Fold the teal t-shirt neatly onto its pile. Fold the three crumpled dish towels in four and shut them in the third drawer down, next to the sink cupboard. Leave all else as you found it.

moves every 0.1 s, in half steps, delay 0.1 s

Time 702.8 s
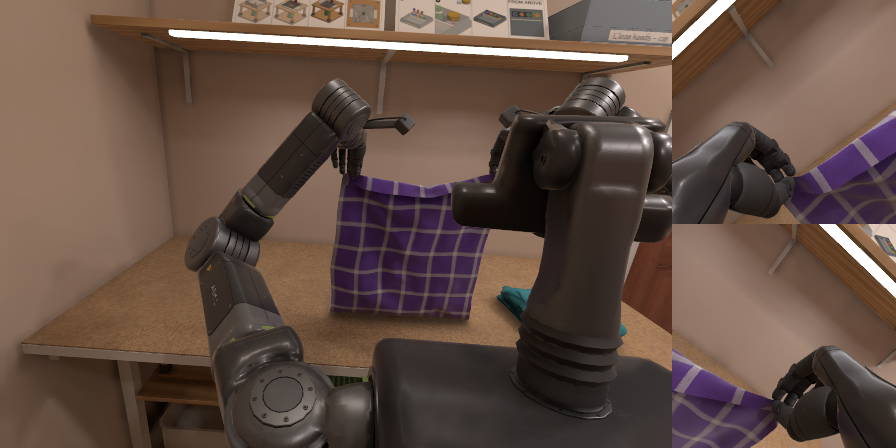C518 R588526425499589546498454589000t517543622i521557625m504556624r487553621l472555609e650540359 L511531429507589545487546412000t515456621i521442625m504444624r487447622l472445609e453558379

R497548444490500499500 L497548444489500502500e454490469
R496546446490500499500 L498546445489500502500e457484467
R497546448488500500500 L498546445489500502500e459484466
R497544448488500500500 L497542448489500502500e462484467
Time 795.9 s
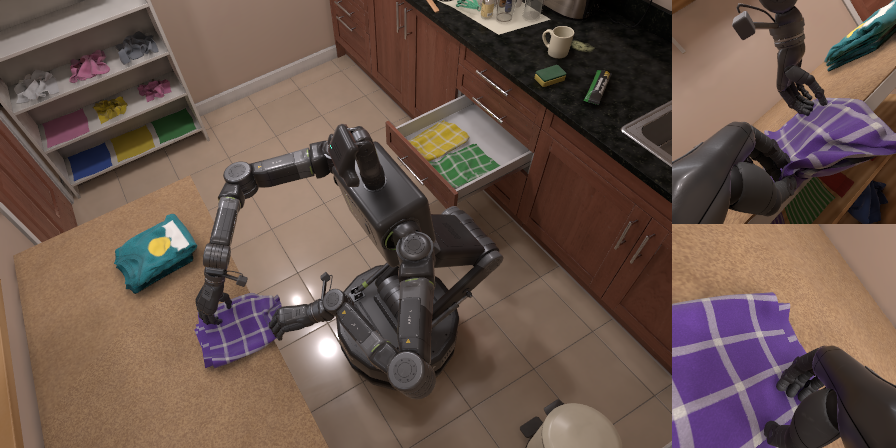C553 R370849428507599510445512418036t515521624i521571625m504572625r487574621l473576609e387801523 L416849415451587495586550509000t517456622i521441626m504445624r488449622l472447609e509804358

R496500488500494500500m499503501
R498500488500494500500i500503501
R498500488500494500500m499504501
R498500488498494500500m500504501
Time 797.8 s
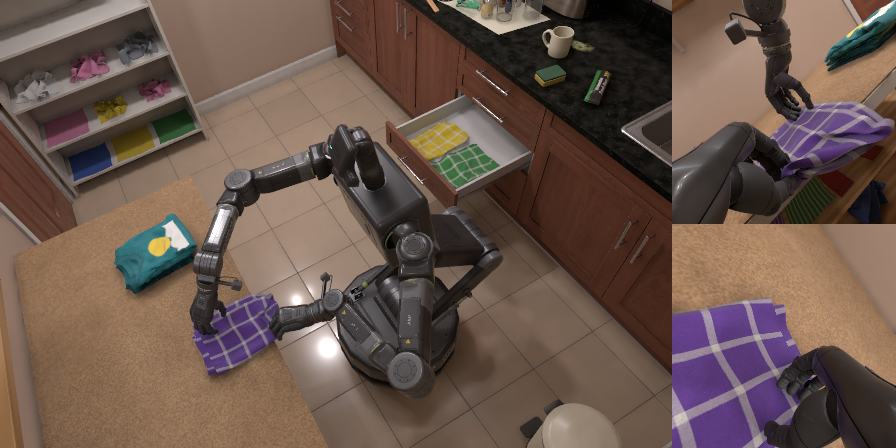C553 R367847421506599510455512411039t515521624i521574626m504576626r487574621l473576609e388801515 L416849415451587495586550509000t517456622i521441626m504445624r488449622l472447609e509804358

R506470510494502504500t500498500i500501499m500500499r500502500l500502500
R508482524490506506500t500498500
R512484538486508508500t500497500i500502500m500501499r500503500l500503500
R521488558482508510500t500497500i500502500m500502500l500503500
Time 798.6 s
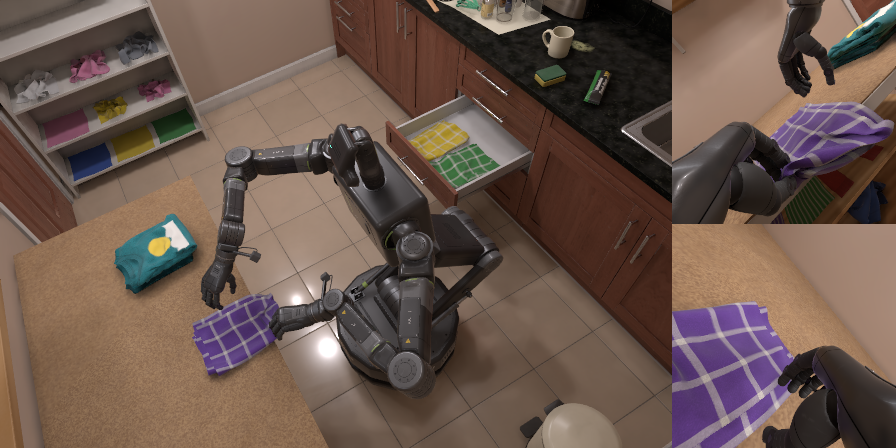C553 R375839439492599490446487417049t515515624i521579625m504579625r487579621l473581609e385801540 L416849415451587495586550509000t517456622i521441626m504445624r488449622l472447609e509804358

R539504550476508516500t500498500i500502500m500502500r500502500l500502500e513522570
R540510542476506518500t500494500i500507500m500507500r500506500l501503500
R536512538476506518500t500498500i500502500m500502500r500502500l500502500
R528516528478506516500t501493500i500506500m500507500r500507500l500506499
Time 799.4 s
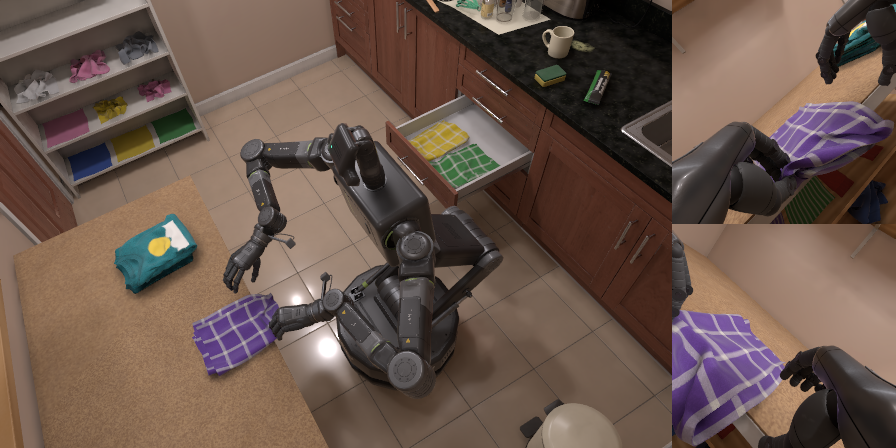C553 R385844451469586460447450432068t515506624i521588625m504588625r487589622l472591609e392817564 L416849415451587495586550509000t517456622i521441626m504445624r488449622l472447609e509804358

R506536502484502512500t500498500i500502500m500502500r500502500l500503499
R504538500486502512500t500495500i500505500m500505500r500505500l500504498e520544508
R504536500486502512500t500496500e518540504
R504522500e510524502
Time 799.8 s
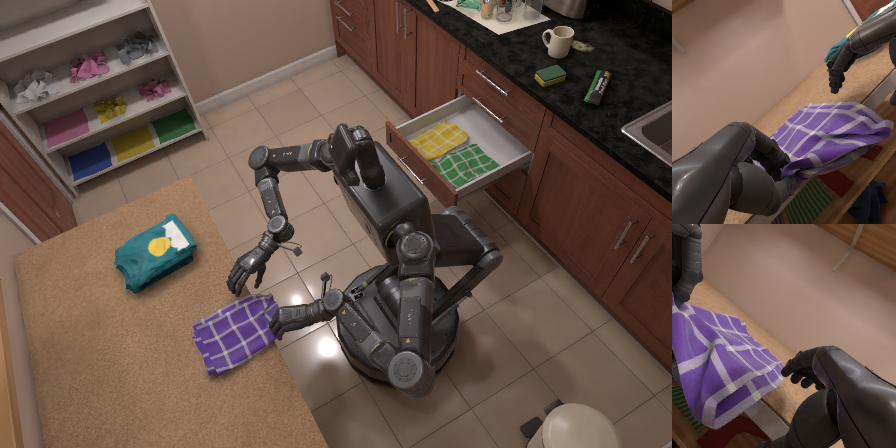C553 R386852451460578451451437440078t515501624i521594625m504593625r488594622l473594607e397827567 L416849415451587495586550509000t517456622i521441626m504445624r488449622l472447609e509804358

Re506510498
hold
hold
hold
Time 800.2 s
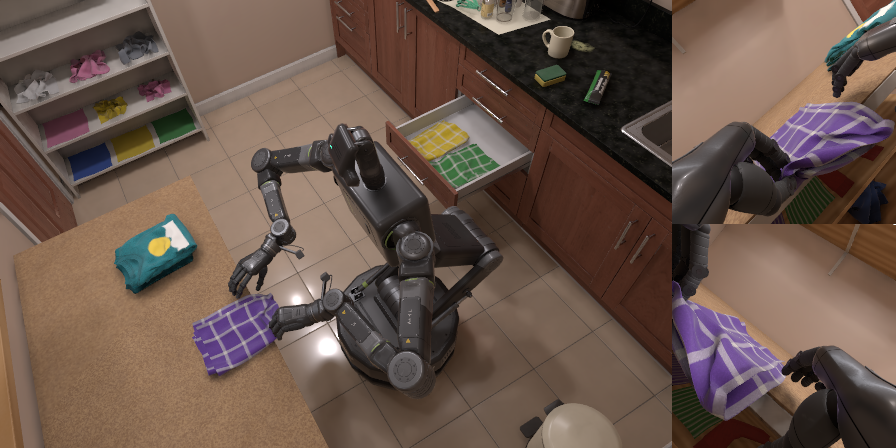C553 R386854451457575449453433443083t515497624i521596625m504596625r488596622l473593608e399830567 L416849415451587495586550509000t517456622i521441626m504445624r488449622l472447609e509804358

R502498500
R502498498498500502500t500498500i500503500m500503500r500503500l499506498
R504502490496500504500
R504506484494500506500t500497500i499503500m500503500r500503500l499506497
R504506480492502506500t500497500i499503500m500503500r500503500l499505498
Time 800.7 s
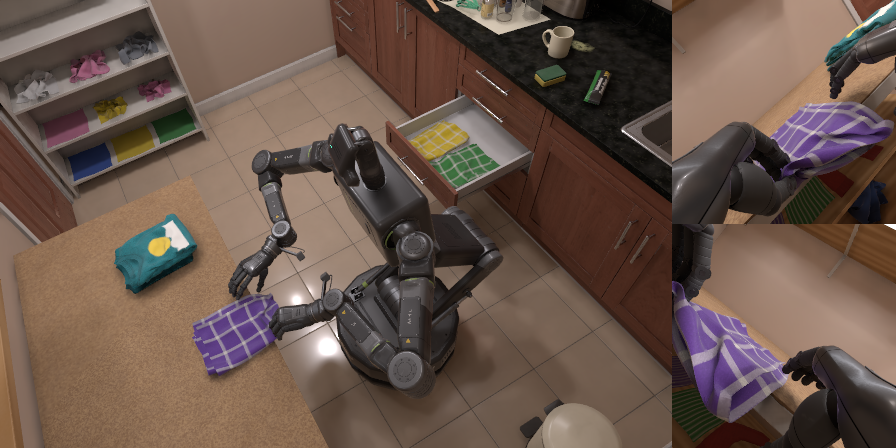C553 R386855449456573447454431444088t515495624i522599625m504598625r488599622l473597606e399832566 L416849415451587495586550509000t517456622i521441626m504445624r488449622l472447609e509804358

R506506478494500504500i500502500
R514502472496500504500e496514468
R518500466
R520498462500500500500
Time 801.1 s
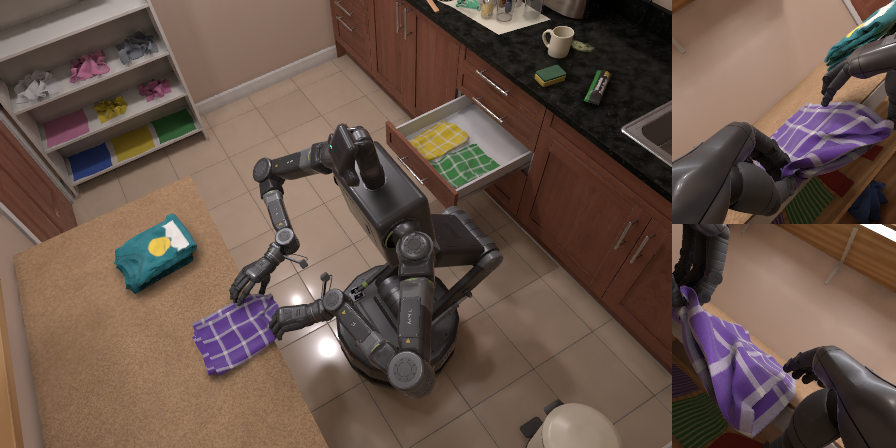C553 R388856444454569445456428447093t515493624i521601625m504601625r488602622l472600605e399836561 L416849415451587495586550509000t517456622i521441626m504445624r488449622l472447609e509804358

R522498462
R522496460
R518496468t500502500i500498500r500497500l500499501
R512496484t500506501i500496501m500498500r500494500l500496502
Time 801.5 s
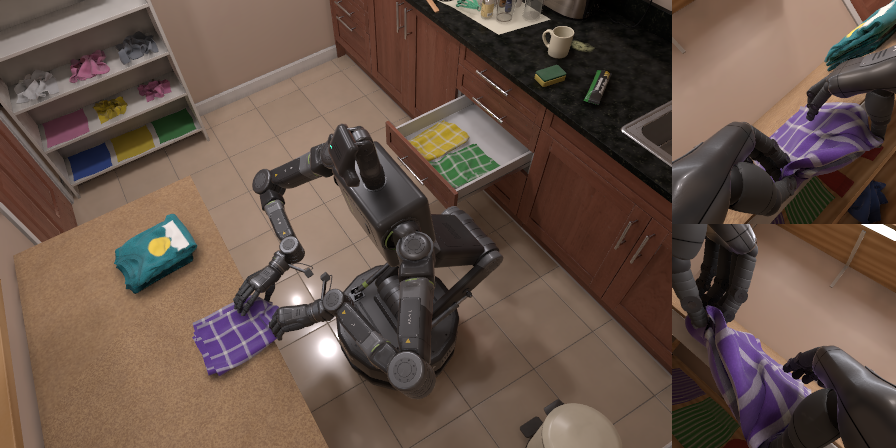C553 R393856435454570445456428447093t515493624i521601625m504601625r488601622l472600605e399840551 L416849415451587495586550509000t517456622i521441626m504445624r488449622l472447609e509804358

R508494498t500503500i500497500m500496500r500498500l500497501
R506492504t500503500m500499500r500496500l500497501
R504492504t500498499i500502499m500499500r499500500e494490500
R502494504502500498500t500503500i500497500m500495500r500497500e494490500
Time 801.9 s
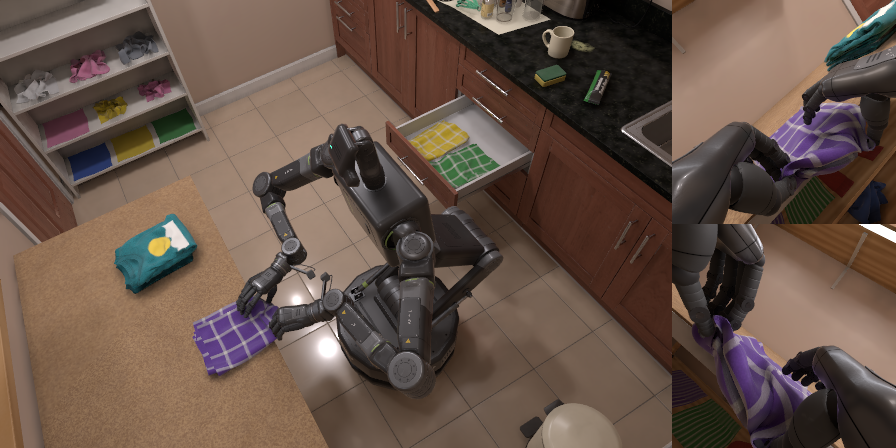C553 R394855434454570445455428447085t515497625i521597626m504598625r488596622l473593608e399841548 L416849415451587495586550509000t517456622i521441626m504445624r488449622l472447609e509804358

R504494504i500498500m500498500r500496500l499501500e496494500
R504494504t500501500i500499500r501500500l499501500
R504492504t500504500i500495500m500495500r500496500l500499501
R504492504m500495500r500495500
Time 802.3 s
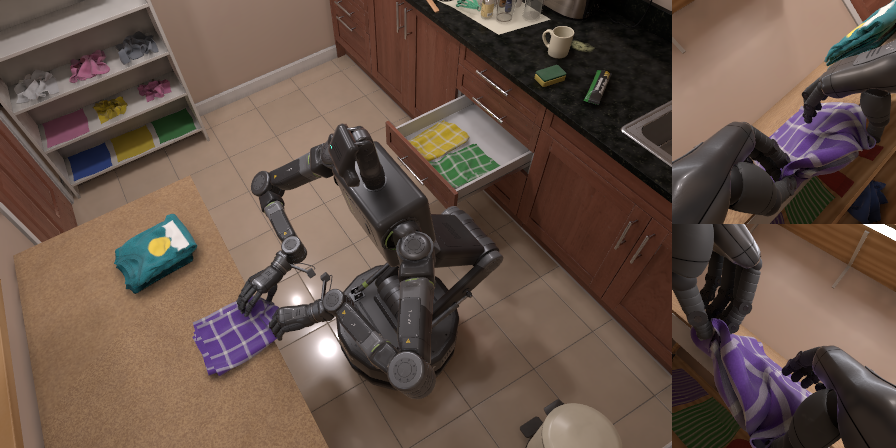C553 R394854434455571446455429446082t515499625i521596625m504596625r488594622l472593608e398839548 L416849415451587495586550509000t517456622i521441626m504445624r488449622l472447609e509804358

R504494504502500500500t500504500i500495500m500495500l500496501
R504494504t500504500i500495500m500495500r500495500
R504492504t500504500i500495500m500495500r500495500l500496500
R504492504500500498500t500504500i500495500m500495500r500495500l500497500
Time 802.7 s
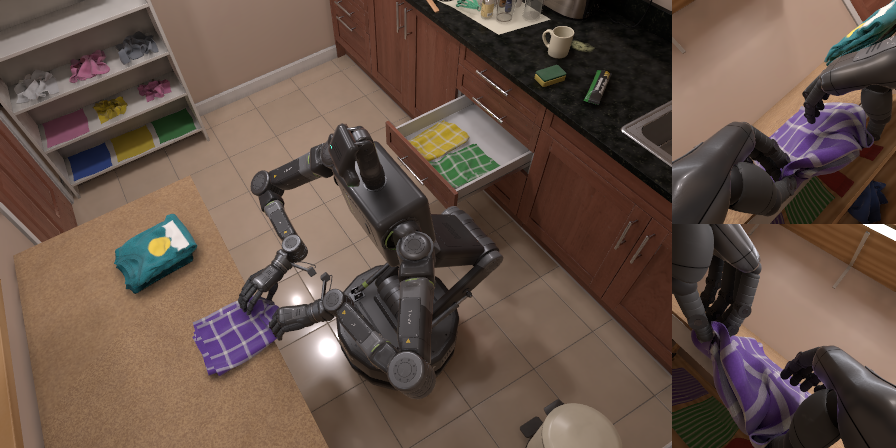C553 R395854435455571446455430445071t515504625i521589625m504589625r488588622l473588609e398839548 L416849415451587495586550509000t517456622i521441626m504445624r488449622l472447609e509804358

R504494504t500504500i500495500m500495500r500495500l500496500
R504494504t500504500i500495500m500495500r500496500
R504494504t500504500i500496500m500496500
Rt500504500
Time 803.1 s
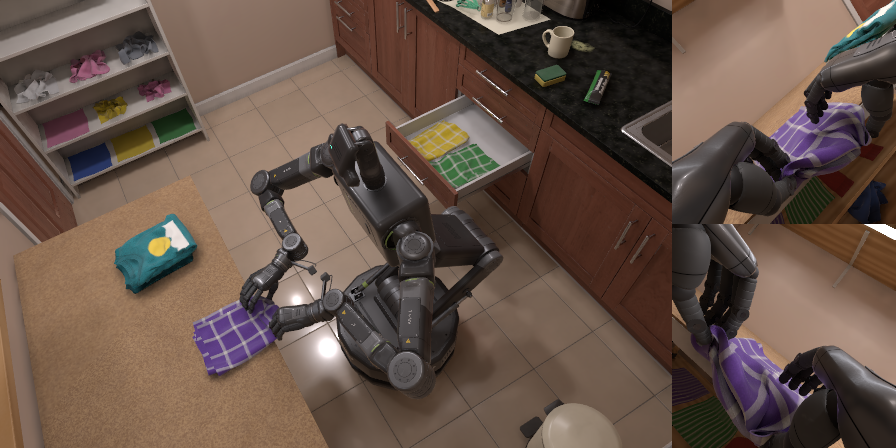C553 R396853435455572446454430445058t515509625i521582625m504582625r488581622l473583609e398839548 L416849415451587495586550509000t517456622i521441626m504445624r488449622l472447609e509804358

R502496502i500498500r500497500l500497500
Rt501509500i500495500m500497500r500494500l500494500
Rt500502500i500500499m500499500r500501500l500501500
Ri500502500l500503500
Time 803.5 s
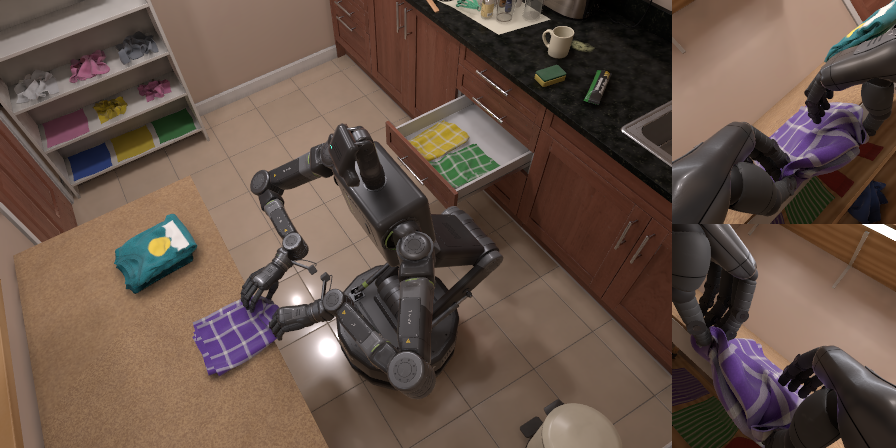C553 R396852436455572446454430445048t515516625i521578625m504579625r488577622l473579609e398839548 L416849415451587495586550509000t517456622i521441626m504445624r488449622l472447609e509804358

Rm500501500
Rr500501500
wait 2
R504500506t500497500i500502500m500503500r500503500l500503500
R508500510498500502500
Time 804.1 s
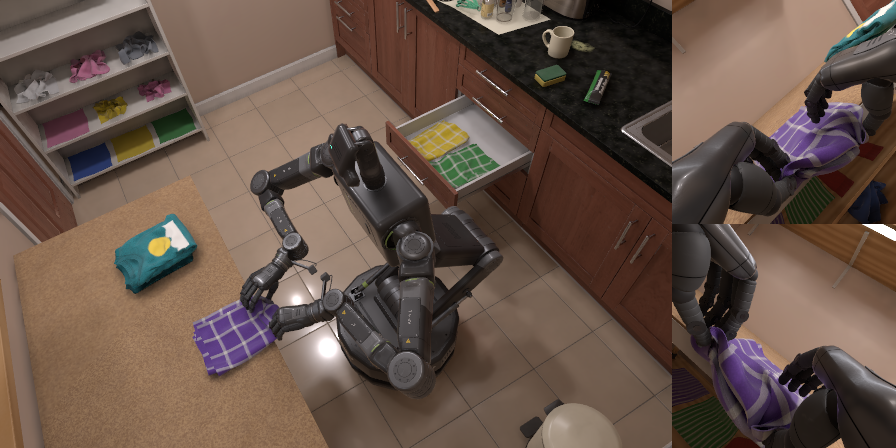C553 R396852436455572446454430445052t515514625i521581625m504580625r488581622l473583609e398839548 L416849415451587495586550509000t517456622i521441626m504445624r488449622l472447609e509804358

R510502512t500495500i500504500m500505500r500505500
R512502512498500502500t501498500i500502500m500502500r500502500l500501500
R512502512496500504500t501495500i500505500m500505500r500504500l500503500
R510502512t500497500i500502500m500502500r500502500l500503500
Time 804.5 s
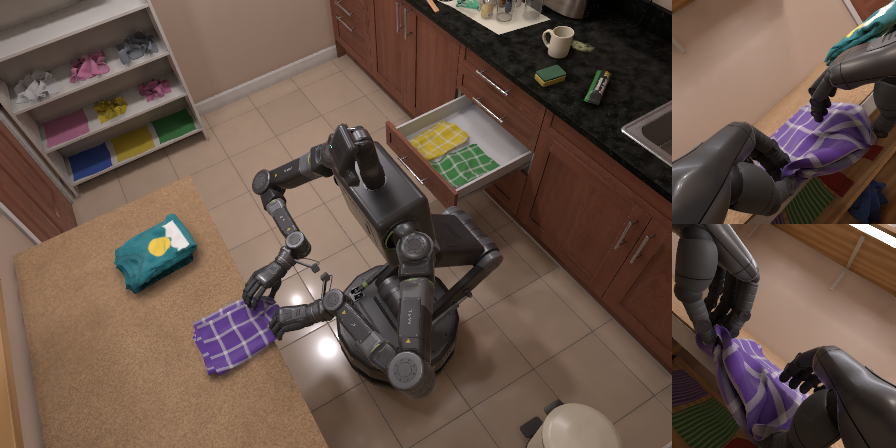C553 R398853438454570445455428446060t515509625i521584625m504585625r488585622l473586609e399840550 L416849415451587495586550509000t517456622i521441626m504445624r488449622l472447609e509804358

R510502512498500502500t500494500i500505500m500506500r500505500l500503499
R510502512496500502500t500497500i500503500m500503500r500503500l500503499
R510502512496500502500t500494500i500506500m500506500r500506500l500506498
R510502512496500502500t500497500i500503500m500503500r500503500l500503499
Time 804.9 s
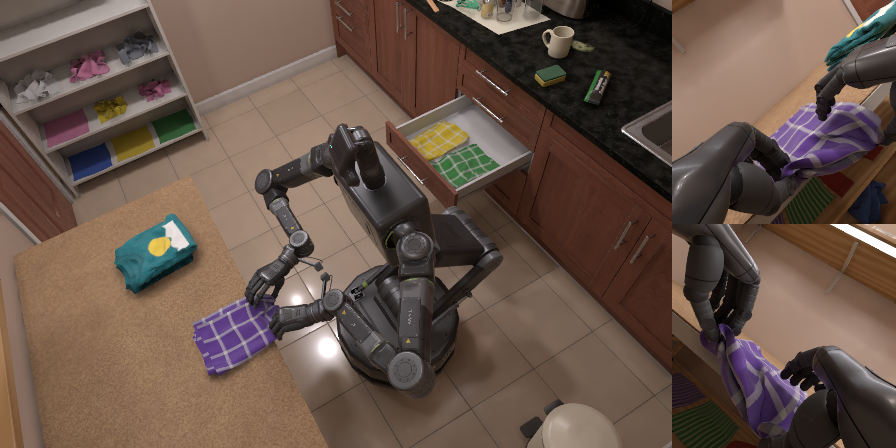C553 R400854440453568443457426448071t515504625i521590626m504590625r488590622l473591608e401842553 L416849415451587495586550509000t517456622i521441626m504445624r488449622l472447609e509804358

R510502510498500502500t500494500i500505500m500505500r500505500l500504498
R510502508498500504500t500497500e502502502
R512500492t500497500i500503500m500503500r500503500l500503499e500504486
R516498474498498502500t500498500i500502500m500502500r500503500l500502499e500512468
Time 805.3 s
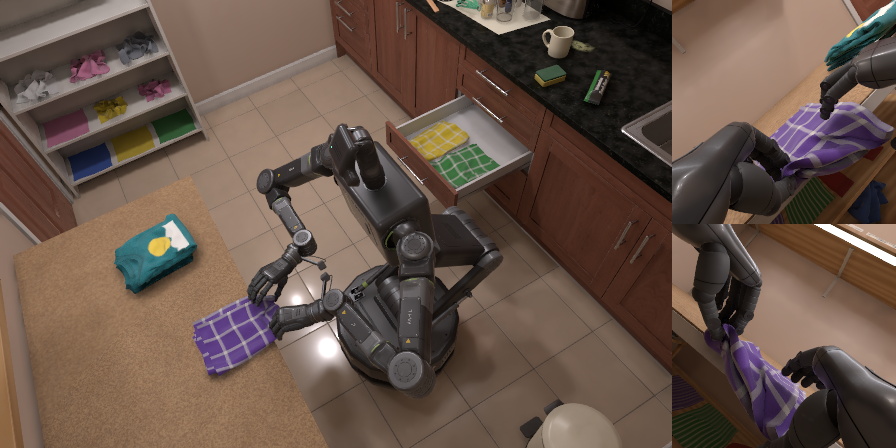C553 R402854441451566442458425449082t515498625i521595626m504595625r487596622l473596606e402843554 L416849415451587495586550509000t517456622i521441626m504445624r488449622l472447609e509804358

R518498466i500502500r500502500e502514460
R518498464t500498500i500502500m500502500r500502500l500501500e502514458
R518496464498498500500t500499500e504512458
R518498468m501500500r500500499e504510462
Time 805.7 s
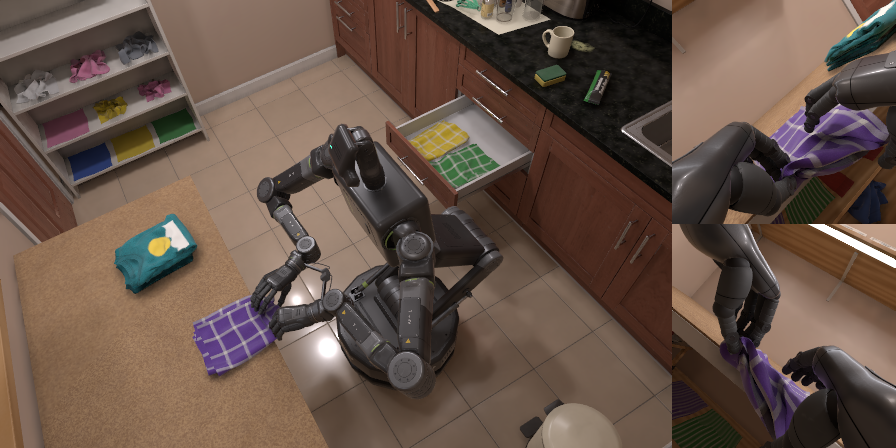C553 R406854434452565441459424450087t515496625i521598626m504597625r487598622l473597606e402846546 L416849415451587495586550509000t517456622i521441626m504445624r488449622l472447609e509804358

R504496476t500505501i500497500m500498500r500499500
R490496484502498500500t500501500i500498500m500499500
R482498488502498498500t500503500r500499500l500499501
R482498490502498498500t500507501i500497501m500498500r500498500
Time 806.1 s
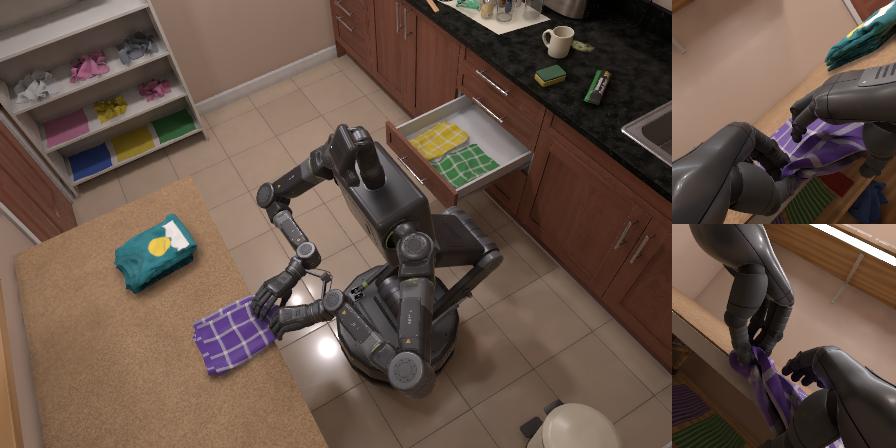C553 R405854428453565441460424449083t515498625i521596626m504597625r487598622l472598605e402846541 L416849415451587495586550509000t517456622i521441626m504445624r488449622l472447609e509804358

R484498490502496498500t500499500i499500500m500499500r500499500
R484498488502496498500t500503500i500497500m500498500r500494500l500496502
R484496488502498498500t500497499i500501499m500499500r500499500l499500500
R484496490502498498500t500501500i500501500m500499500r500496500l500498501
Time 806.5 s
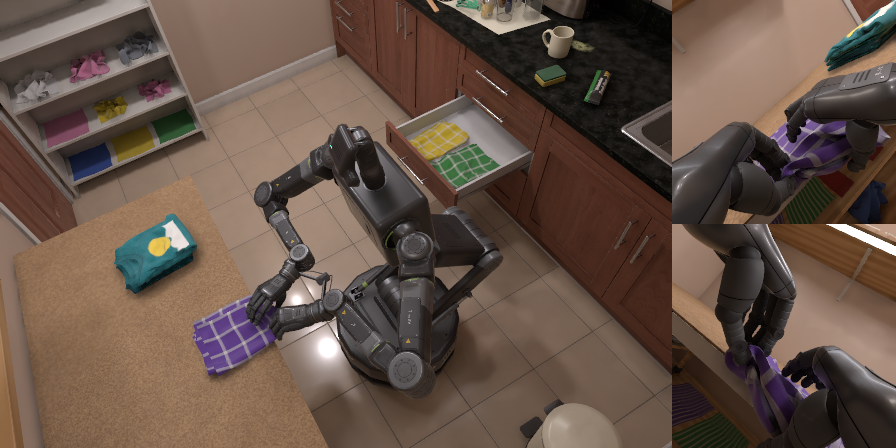C553 R402854426455567441460426447080t515500625i521594626m504595625r487595622l473595607e401844540 L416849415451587495586550509000t517456622i521441626m504445624r488449622l472447609e509804358

R490496494504498498500t500508501i500496501m500496500r500496500l500497501
R496494500504500498500t500502500i500496500m500495500r500497500l500498501
R498492502504500496500t500500499i500498499
R498490504t500498499i500499499m500496500r500498500l500498501e490484500
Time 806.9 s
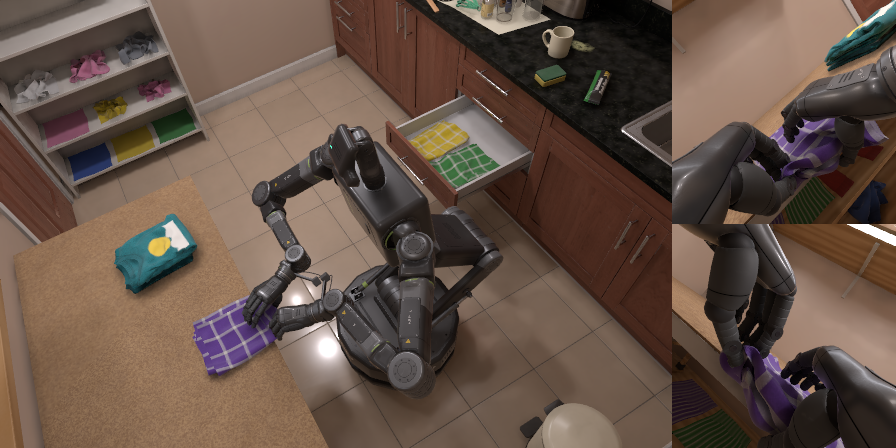C553 R400854424457569442459428444071t515505626i521591626m504591625r488590622l473592608e399842539 L416849415451587495586550509000t517456622i521441626m504445624r488449622l472447609e509804358

R498490504502498498500t500501499i500497500
R498492502504498498500t500503500i500494500m500496500r500496500l500496501
R498492502504500498500t500504500m500497500
R498492502504500496500t500505500i500495500m500495500r500495500l500496500
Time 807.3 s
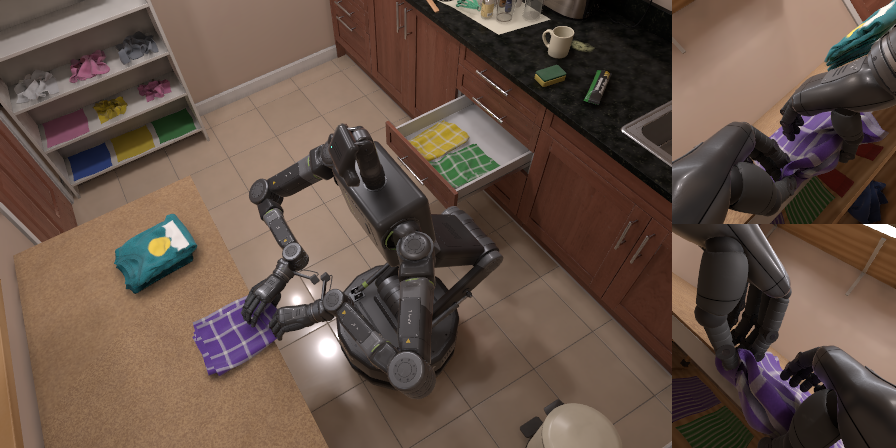C553 R399853424459572444458431442067t515505624i521586625m504586625r488587622l473588610e397839539 L416849415451587495586550509000t517456622i521441626m504445624r488449622l472447609e509804358

R498492504
R498492504502498498500t500504500m500498500
Rt500505500i500497500m500499500r500494500l500495500
R500496502t500501500i500499500r500499500l499500500
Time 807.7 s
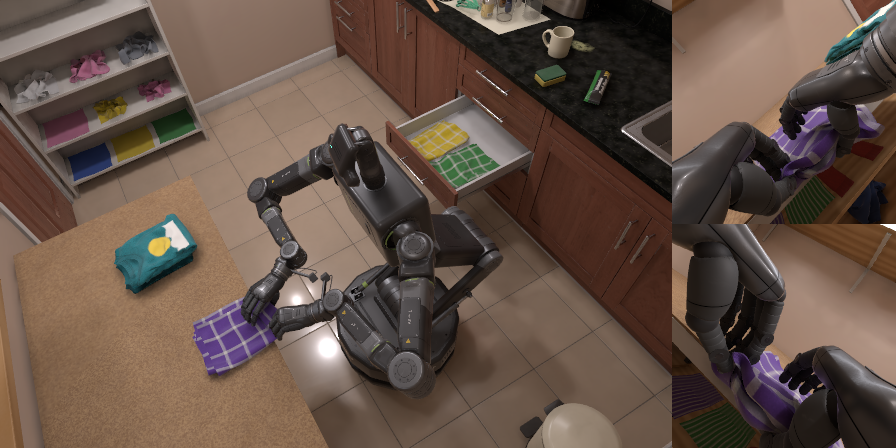C553 R399851425461574445457433440058t515510624i521583625m504583625r488583622l473584609e396838539 L416849415451587495586550509000t517456622i521441626m504445624r488449622l472447609e509804358

Rt500501500r500501500l500502500
hold
hold
R500496504502502500500t500502500i500499500m500498500r500499500l500498500
R498494508502502498500t500505500i500498500r500494500l500493500
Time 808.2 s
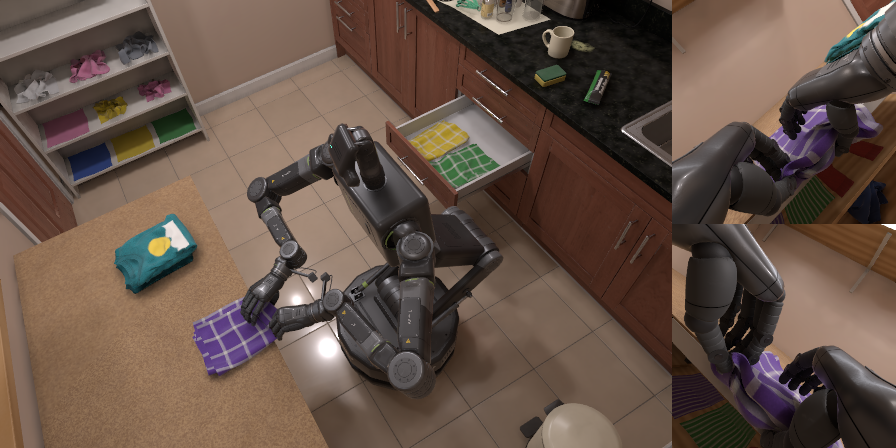C553 R399851425461574445457433440056t515511624i521582625m504582625r488582622l473585609e396837539 L416849415451587495586550509000t517456622i521441626m504445624r488449622l472447609e509804358

R498492510502502498500t500502500m500498500r500498500l500499500
R498494510t500505500i500497500m500498500r500495500l500496500
R496496510502502500500t500512498i500493499m500496499r500496500l500496500
R494496512t500502500i500499500m500499500r500498500l500497500
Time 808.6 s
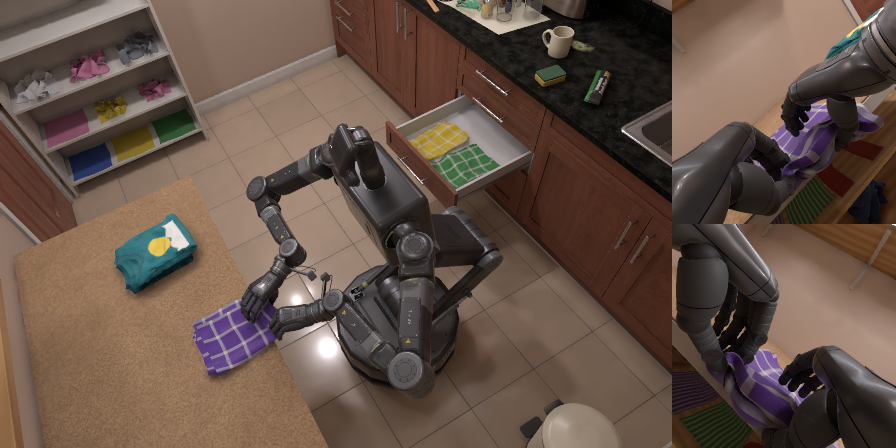C553 R398851426461575447455434440051t516514624i521580625m504580626r488579622l473582610e396837539 L416849415451587495586550509000t517456622i521441626m504445624r488449622l472447609e509804358

R494496514500502500500t499497500r500502500l500502500
R496498514i500502500
R496498514500502498500
R496496514m500499500
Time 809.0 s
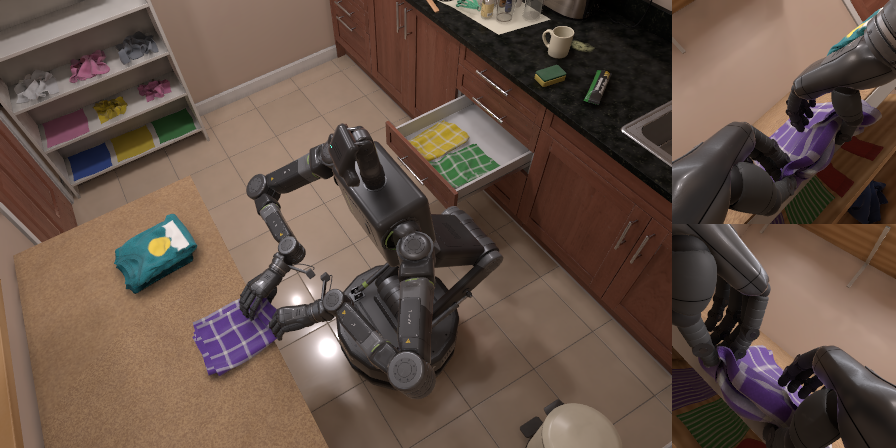C553 R397850429460576448454435440046t515517624i521578625m504578625r488578622l473580610e396836541 L416849415451587495586550509000t517456622i521441626m504445624r488449622l472447609e509804358

R494496514500502500500
R494498514
R494498514502502500500
R496498514t500501500r500498500l500499500
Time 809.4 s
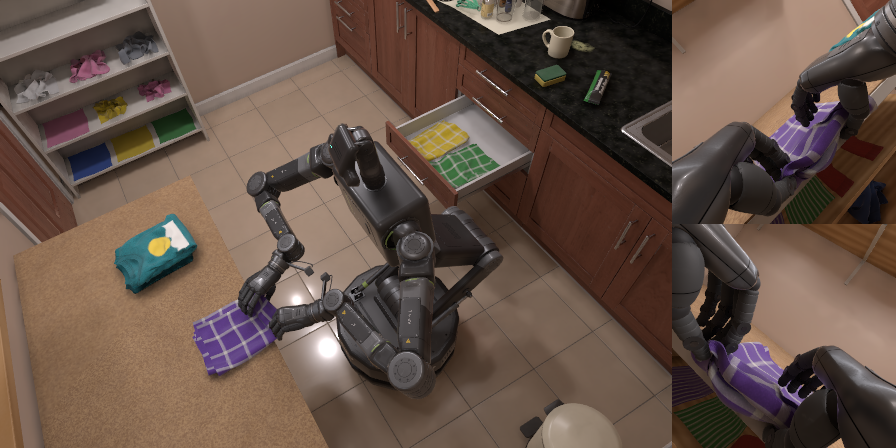C553 R395850431460576449453435440047t515516624i521578625m504578625r488578622l473580610e396836544 L416849415451587495586550509000t517456622i521441626m504445624r488449622l472447609e509804358

R496496512i500499500r500499500e496490510
R496496512500502500500e496492510
R496496508r500501500
hold
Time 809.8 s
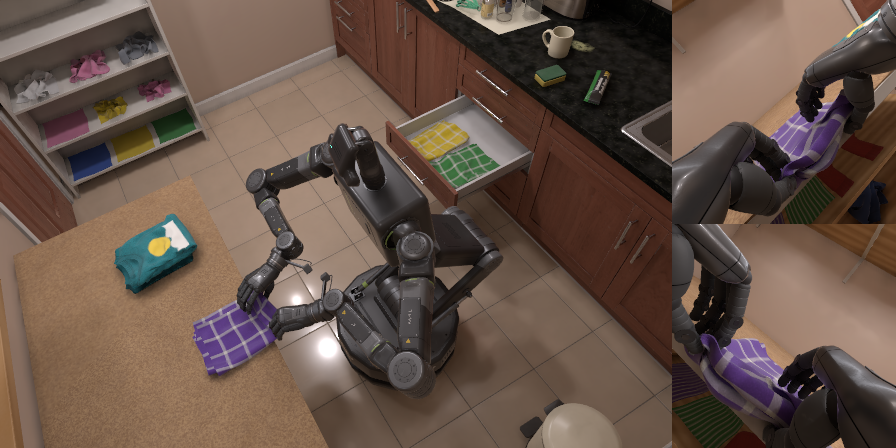C553 R394850434459576450452435440046t515516624i521577625m504578625r488577622l473580610e395834546 L416849415451587495586550509000t517456622i521441626m504445624r488449622l472447609e509804358

hold
R502498502
hold
Rt500502500i500498500m500497500r500498500l500499500
R504498504t500505500m500498500r500494500l500495500
R506498506t500502500m500498500r500498500l499500500
R506498506t500502500r500496500l500496500
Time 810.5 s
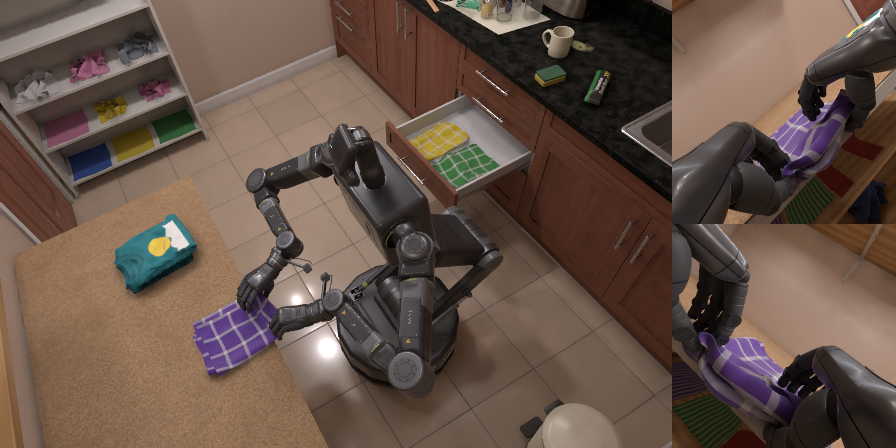C553 R394850434459577450452436440042t515518624i521575625m504576625r488575622l473578610e395834547 L416849415451587495586550509000t517456622i521441626m504445624r488449622l472447609e509804358

R506498506498502500500t500507499i500496500m500497499r500496500l500495500
R506498506t500504500m500495500r500497500l500496500
R508498506t500503500i500496500m500495500r500497500l500496500
R508498506t500502500i500496500m500496500
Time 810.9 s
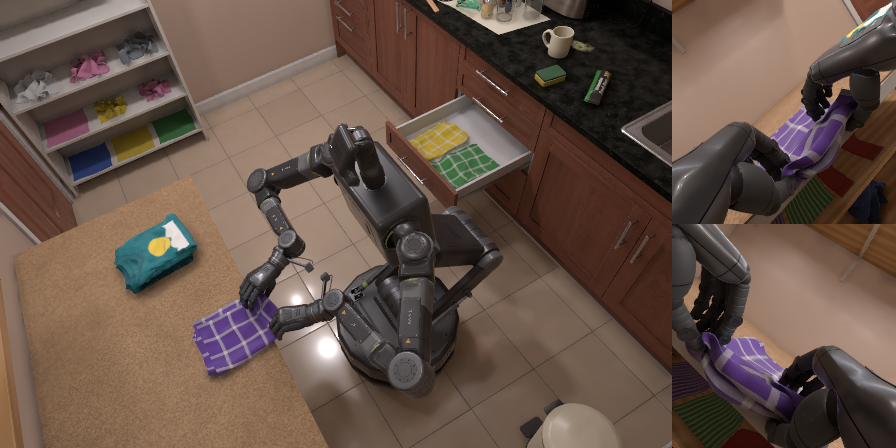C553 R395850435459576450451435441033t515524624i521572625m504572625r488571622l473573610e396835547 L416849415451587495586550509000t517456622i521441626m504445624r488449622l472447609e509804358

R506498506500500502500t500503500i500499500m500500499r500496500l500496500
R506498506t500510498i500496499m500498499r500496500l500497500
R506500506t500502500i500497500m500496500r500496500l500496500
R504500506t500502501m500497501
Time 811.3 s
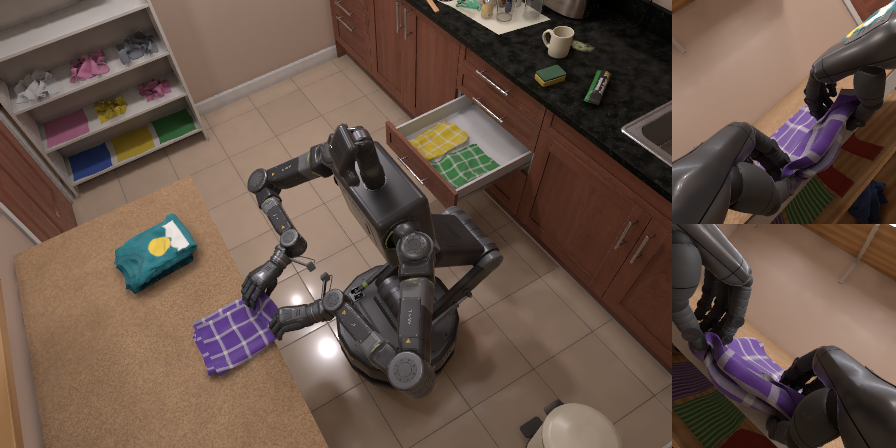C553 R397850436458576450452435441026t515528624i521569625m504569624r488567622l473569610e396836547 L416849415451587495586550509000t517456622i521441626m504445624r488449622l472447609e509804358

R504498504500502498500i500498501m500497501r500496500l500496500
R502498502502502498500t500503500i500497500m500496500
R502498502504500498500t500505500i500496500m500495500r500496500l500496500
R502498502i500495500m500495500
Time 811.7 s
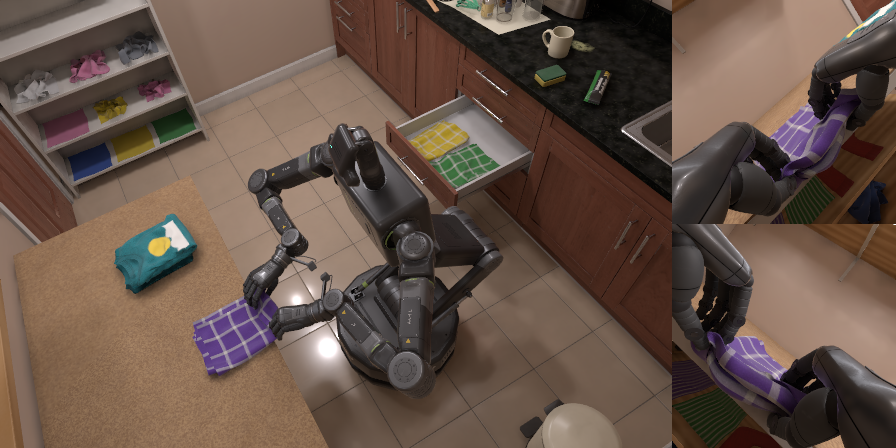C553 R397850437459576450451435442021t515529625i521566625m504565625r488563622l473565610e396836547 L416849415451587495586550509000t517456622i521441626m504445624r488449622l472447609e509804358

R502498502502500498500t500504500i500496500m500495500r500495500l500495500
R502500502502500496500t500505500i500495500m500495500r500494500l500494500
R502498502502500496500i500495500m500495500r500494500l500494500
R502498502502500498500t499505500i500495500m500495500r500494500l500494500
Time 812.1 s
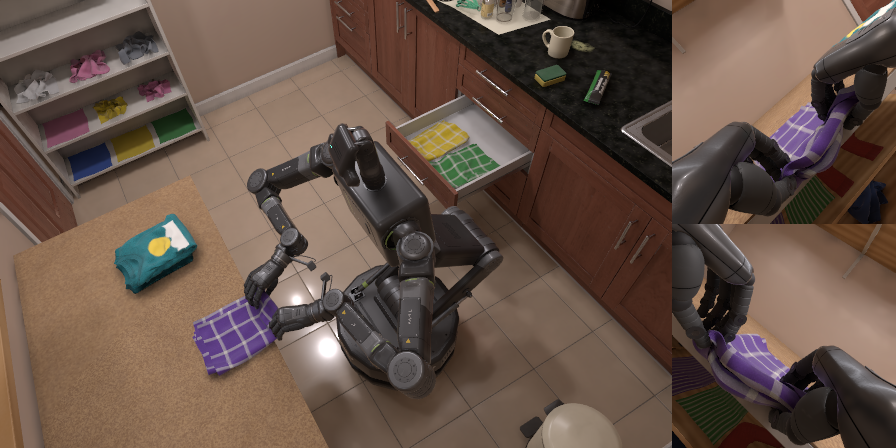C553 R397851437460578452450438440009t516535625i521560625m504558625r488557622l472559610e396836547 L416849415451587495586550509000t517456622i521441626m504445624r488449622l472447609e509804358

R502498502502500498500t500506500i500494500m500494500r500494500l500494499
R502500502t500507499i500493499m500493499r500494500l500494499
R502500502502500500500t500504499i500492499m500492499r500495499
Rt500509497i500494498m500496498l500498500
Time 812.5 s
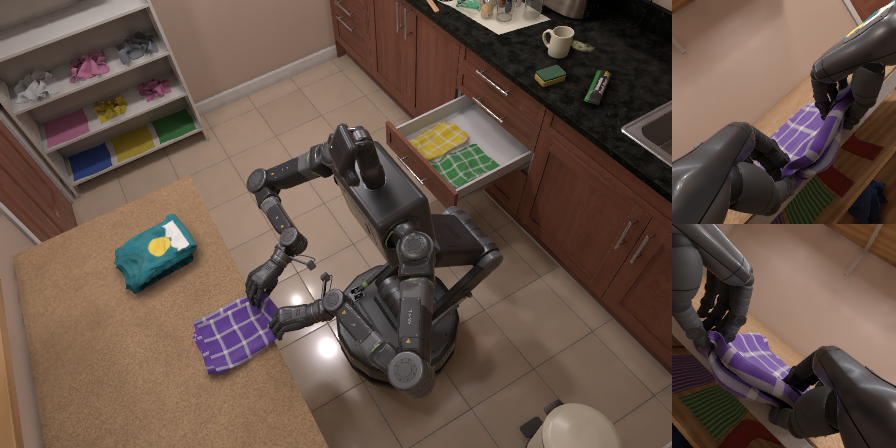C553 R398851437461579453449439439006t515535626i521557627m504556627r487550623l472551609e395835547 L416849415451587495586550509000t517456622i521441626m504445624r488449622l472447609e509804358

Rt501519494i499490496m500493496
Rt502528490i499486494m501492495
Rt502529489i499484494m501491496
hold
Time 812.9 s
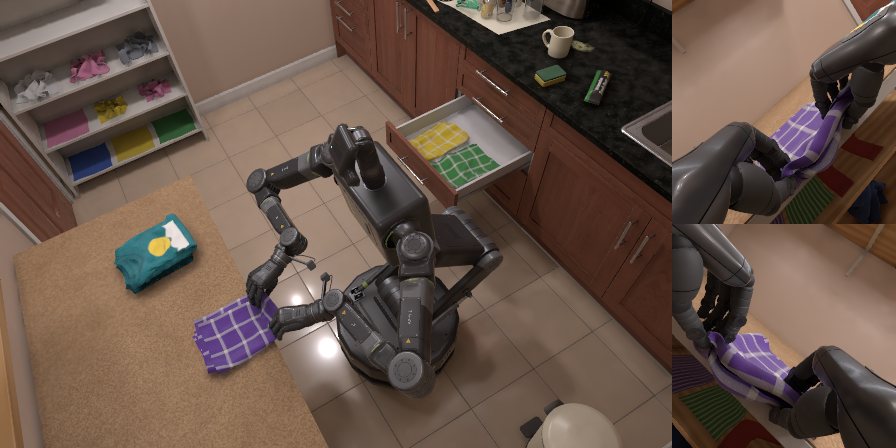C553 R398850437461579454449439439003t515537626i521556626m504554626r487549622l472549609e395835546 L416849415451587495586550509000t517456622i521441626m504445624r488449622l472447609e509804358

Rr501496498
hold
R500502504 L500496502
R498492502504500496500 L496484498
R496478500506500494500e486474490 L490472496
R494470500506500494500 L486466494500502498500
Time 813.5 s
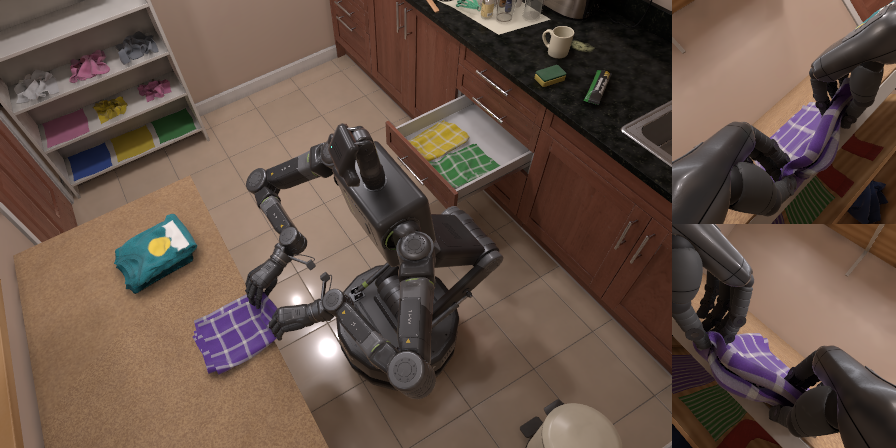C553 R397849437462580454449440438002t516538625i522556627m504554627r487548622l472549609e395834546 L416848414451587495586549509000t517456622i521441626m504445624r488449622l472447609e509803358

R492466498506500494500 L486466494500502496500
R490462496508500494500 L484464494
R488462496508500494500 L484462494500502498500
R486460496506500496500 L482460492500502496500
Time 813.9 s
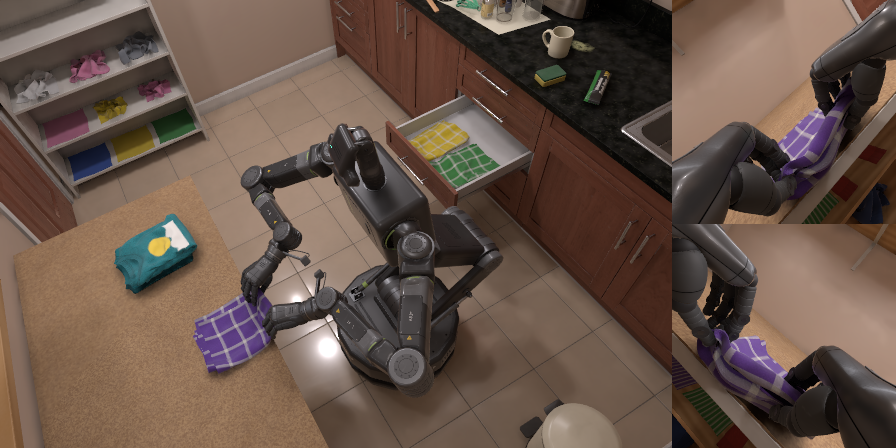C553 R396843436465584459446446435001t516538625i522556627m504554627r487548622l472549609e392828543 L413841413452588495587548509000t517456622i521441626m504445624r488449622l472447609e509799358

R484460494506498496500 L480458490500500496500
R480458492506498494500e484458488 L476456490500500494500
R478456490506498494500 L474454488500502494500e486460506
R476454490508498494500 L472452486500502494500
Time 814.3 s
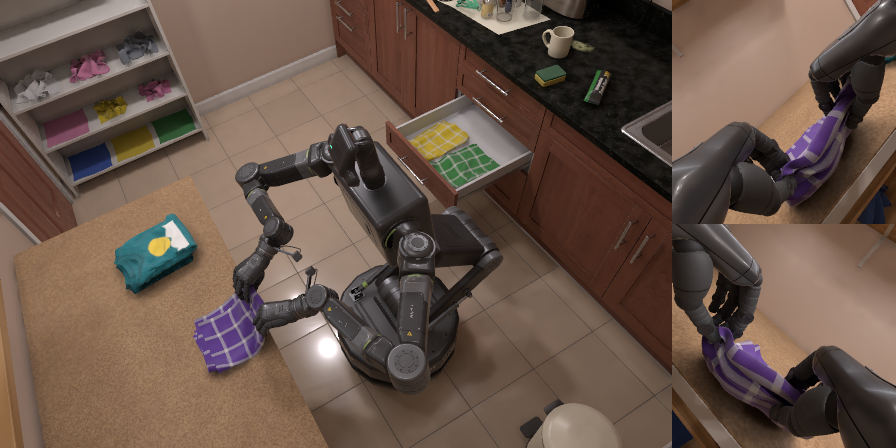C553 R392835435469587463445452432001t516538625i522555627m504554627r487548622l472549609e389820541 L408833410456590496589545508000t517456622i521441626m504445624r488449622l472447609e507793358

R474452488508498494500 L472450486500500494500
R472452488508500494500 L472450486500500494500
R472448488508500494500 L470448486500502492500
R474448488508498492500 L470446486500502492500
